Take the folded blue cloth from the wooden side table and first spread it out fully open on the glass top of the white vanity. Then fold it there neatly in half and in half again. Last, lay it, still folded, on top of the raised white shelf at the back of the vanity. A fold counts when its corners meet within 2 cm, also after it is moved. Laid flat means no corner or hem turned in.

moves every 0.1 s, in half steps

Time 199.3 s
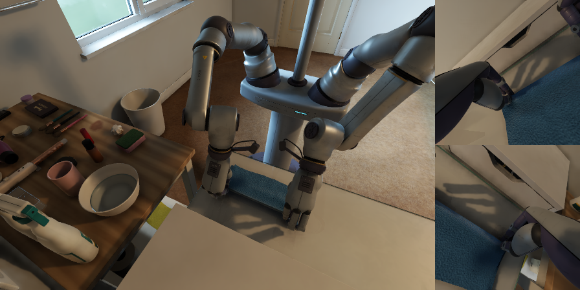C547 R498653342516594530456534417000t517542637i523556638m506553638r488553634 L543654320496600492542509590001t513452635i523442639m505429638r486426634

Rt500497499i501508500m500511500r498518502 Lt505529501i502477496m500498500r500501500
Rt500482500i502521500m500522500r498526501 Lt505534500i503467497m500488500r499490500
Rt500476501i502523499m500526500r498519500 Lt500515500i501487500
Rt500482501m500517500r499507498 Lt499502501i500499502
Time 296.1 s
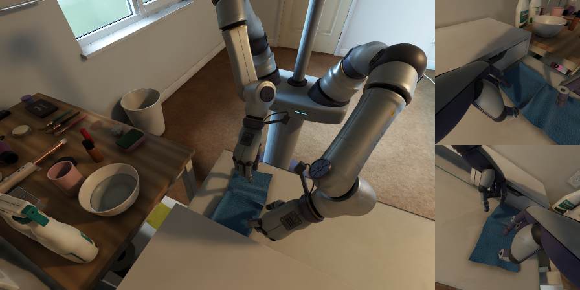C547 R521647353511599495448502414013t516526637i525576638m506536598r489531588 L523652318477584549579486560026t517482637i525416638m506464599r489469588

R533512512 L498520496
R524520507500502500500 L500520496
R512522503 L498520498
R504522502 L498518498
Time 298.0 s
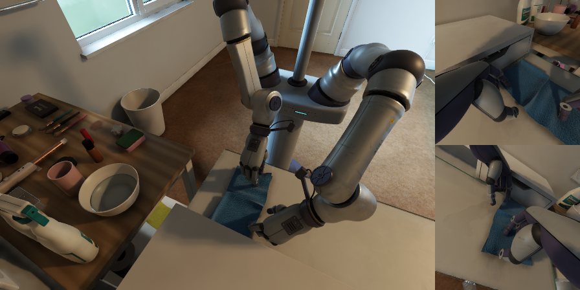C547 R525656354511599494447500415014t517526637i525576638m506536598r489531588 L525655317477584549579486560027t517482637i526414639m505464599r489469588

L506512498
L502514500i500501500
L500510500
hold
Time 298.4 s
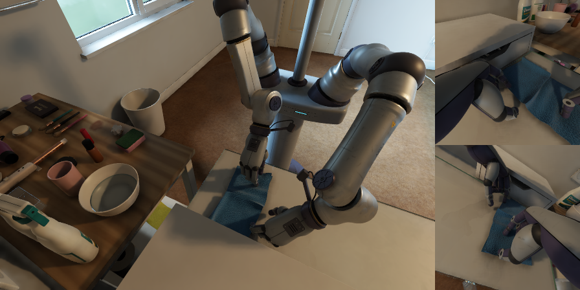C547 R525656354511599494447500415013t517526637i525576638m506536598r489531588 L525657316477584549579487560026t517482637i525416638m505464599r489469588

R502506502t500501500
R506506506500502502500
R507508510500504502500
R509508514500506500500
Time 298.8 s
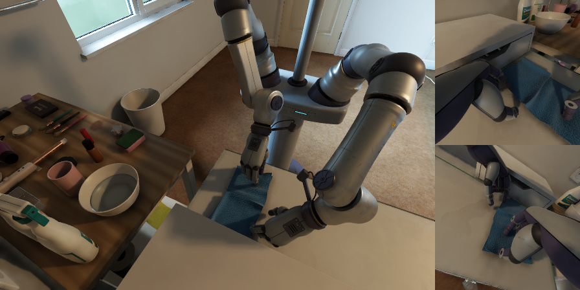C547 R526656355510599493446500416011t517529636i525576638m505536598r489531588 L525657316477584549579487560025t517482637i525417638m505464599r489469588

R511506517500506500500
R511506515500506500500t499496501 Li500499501
R511506515500506500500t499495501
R511506517500504500500t499494501
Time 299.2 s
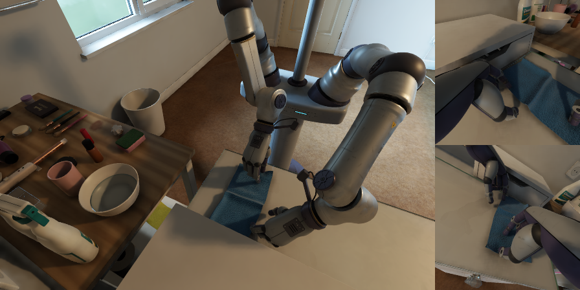C547 R528656358510599492442500419009t517530636i525576638m505536598r489531588 L525657316477584549579487560025t517482637i525417638m506464599r489469588

R511506517502504500500t499493501
R509506514502506500500 Li500498500
R509506514500506502500t498494501
Rt498494501
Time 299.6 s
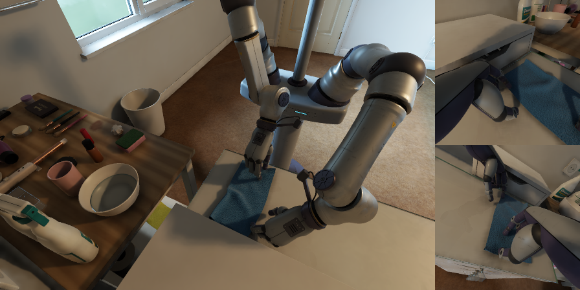C547 R530656361510599492439500421012t517527637i525576638m505536598r489531588 L525657316477584549579487560025t517482637i525417638m505464599r489469588

hold
Li500498500
Li500497500
Rt498491500i500504500 Lt500497500i500502500
R506508502500502500500t498490500 Li500504500m500500499r500500499
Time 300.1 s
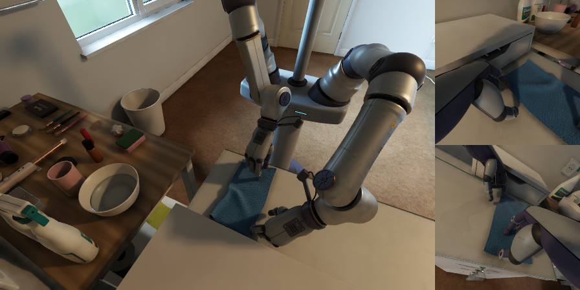C547 R530656361509599492438500421017t516523637i525578638m505536598r489531588 L525657316477584549579487560024t517481637i525417638m505464599r489469588

R510508503500506500500t498490500 Lt501489499i499512498m500501496r500501496
R510508503500506500500 Lt501481496i498520495m500502495r500502495
R508504502500506500500 L502502502t501481496i498519495m500502495r500501495
R506496502t500497501 L502490502t499507501i501490502m500499503r500499503
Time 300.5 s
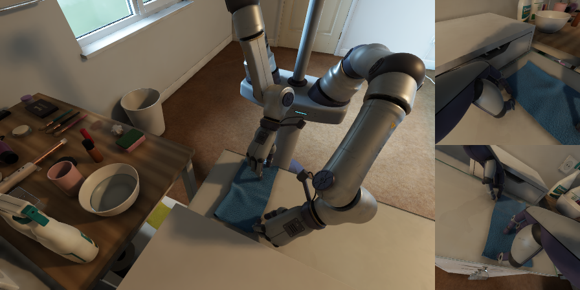C547 R532656361510599492435500424025t515517637i525580638m506536598r489531588 L526657317477584549579486560000t518462633i524437634m505465593r489470583

R502486502t500499501 L502478504
R494476498t501502500 L501476510500498500500i501486503
R484474493500498500500t501505500 L503478514500496500500t500505501
R471480486500494500500t501505500 L503484518500490500500m500500501r500500501
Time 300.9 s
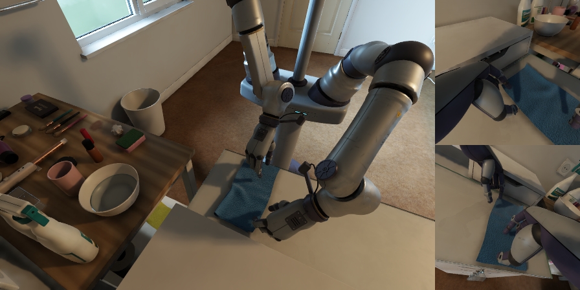C547 R529651360510599492436500423022t516519637i525580638m506536598r489531588 L526652319476584549577486562019t516477637i525420638m505464598r489469588

R461488480500492500500t501504500 L501490522500484502500
R457492478500490500500 L503492526500480504500
R457494478500490500500 L505492528498480502500
R455492478500490500500 L504492530498480502500
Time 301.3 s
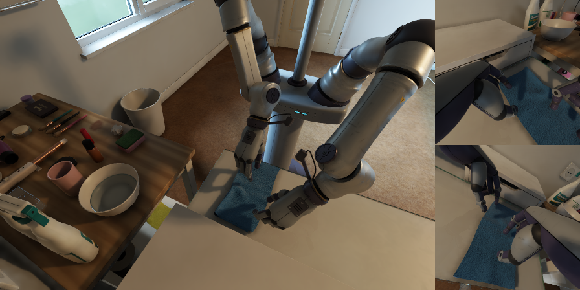C547 R520650355510599493442500419020t516522637i525580638m506536598r489531588 L526650324467584543567488573019t516478637i525420638m506464599r489469588

R457492478500490500500 L502492530500480502500
R457492478500490500500 L502492530500480502500
R455492478500492500500 L502492532498480502500
R457494480500492500500 L505494528498482504500
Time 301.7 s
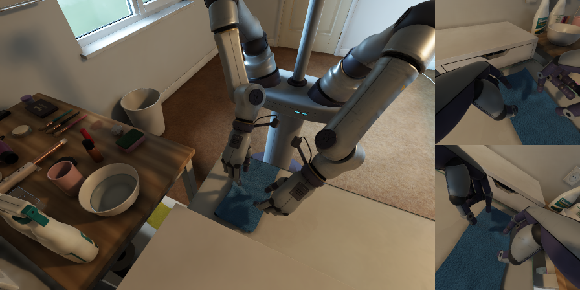C547 R511648351511599494447501415020t516522637i525580638m505536598r489531588 L527649331460584537555490583019t516478637i525420638m506464599r489469588

R463494482500492500500 L503494522500486502500
R469494484500492500500 L503496520500488502500
R477496487 L501496516500490502500
R486498491498498500500
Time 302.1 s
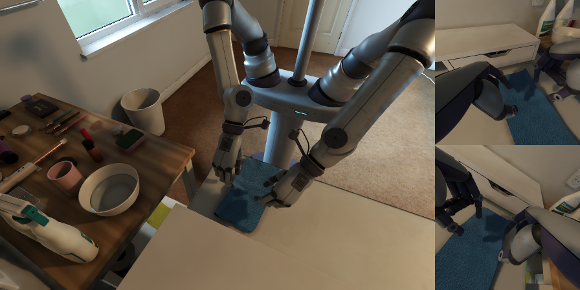C547 R505647347511599495451501413020t516522637i525580638m505536598r489531588 L527648334456584532548491587019t516478637i525420638m505464599r489469588

hold
hold
R502502502 L502502502
R506510508 L506510508
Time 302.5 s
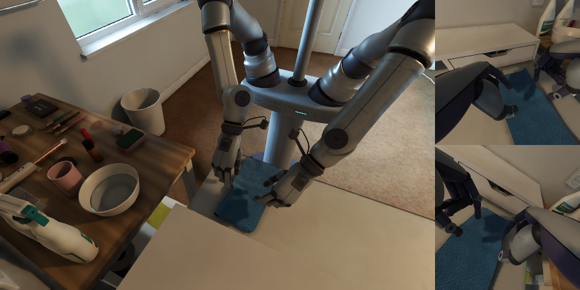C547 R505647348511599494452500412020t516522637i525580638m506536598r489531588 L527648335456584533548491587019t516478637i525420638m505464599r489469588

R511520515 L509520516
R513526517 L509526518498502502500
R511528515500502500500 L509528516
R507526510 L507526510
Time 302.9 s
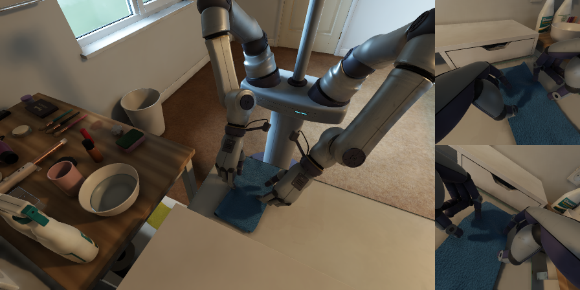C547 R507653351511599494451500413020t516522637i525580638m506536598r489531588 L529654339456584532549492587019t516478637i525420638m505464599r489469588

R504522504 L504522506
R500518502 L502518502
R500516500 L500516500
R500510500
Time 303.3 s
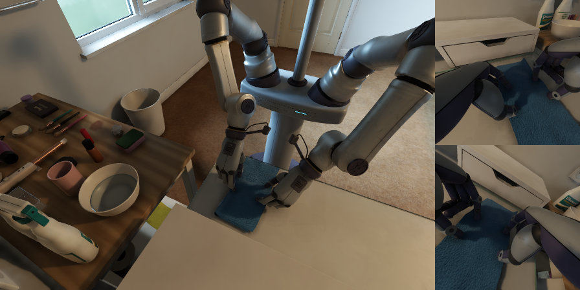C547 R507656351511599494451500413019t517522637i525579638m506536598r489531588 L530657339456583533549492587020t518478637i525420638m505464599r489469588

hold
Lt498500500
Lt497500500
Rt500503499i500498500 Lt498497500i500502500
Rt500505500i500496500 Lt498495500i500504500
R502506500502500500500 L498506498500500498500
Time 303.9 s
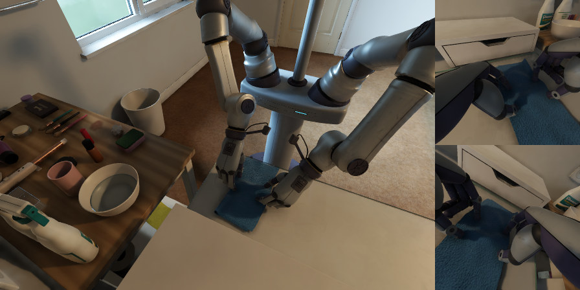C547 R507656351511599494451500413016t517524637i525578638m506536598r489531588 L530657339456583533549492587017t519476637i525422638m506464599r489469588

Rt500504500i500496500 Lt498495500i500504500
R500506500t500504500i500496500 L500506498502500498500t498495500i500504500
Rt500505500i500496500 Li500504500
Ri499496500 Lt497495499i499504500
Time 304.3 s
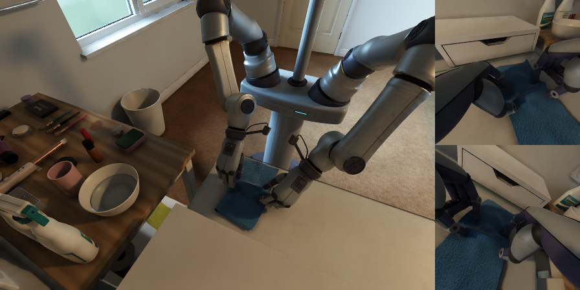C547 R507656351511599494451501413010t517528637i524573638m506536598r489531588 L530657339456583534548490587010t519472637i524427638m505464599r489469588

Rt499504500i499496500 L500506500502500498500t497495499i499504500
Rt499504500i500496500 Lt497495500i499504500
Rt499504500i500495500 Li500504500
Rt499505500i499495500 L500508500502500496500t498496500i500504500
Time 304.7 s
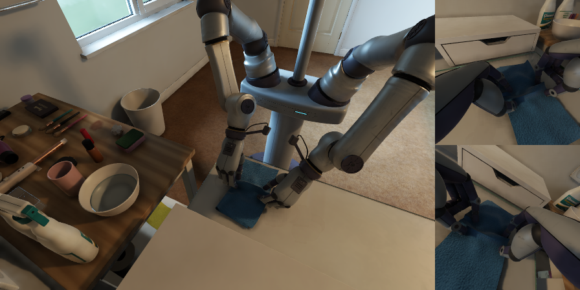C547 R507656351511599494451501413003t517533637i524568638m506536598r489531588 L530657339456583534548489587005t519468637i524431638m506464599r489469588

Rt499505500i499495500 Lt498494500i500505500
Rt499505500i499495500 Li500505500
Rt499505500i499495500 Lt498494500i500505500
Rt499506500i499494500 Lt497500499i499506499
